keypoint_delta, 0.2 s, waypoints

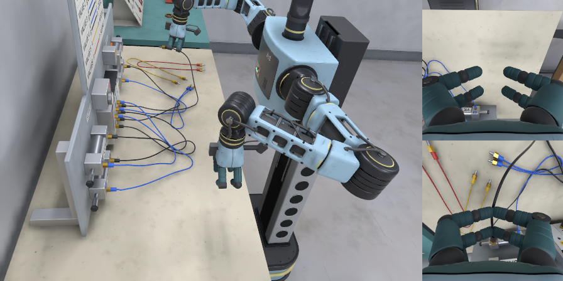R -82 682 1353, -10 99 0, -12 -1 -99, 0, tips 19 -5 109, 19 6 109, -19 5 109, -19 -5 109. L 103 651 609, 0 100 0, 12 0 -99, 28, tips 19 22 109, 19 -22 109, -19 -22 109, -19 22 109. Base. Camera 842, 7 65 76, 99 -11 0

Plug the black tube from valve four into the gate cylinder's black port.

R442499531491498498499499498t500515485i500478477m500480477r500521477 L500500500499500504500500495t500500500i500500500m500500500r500500500 B500500500
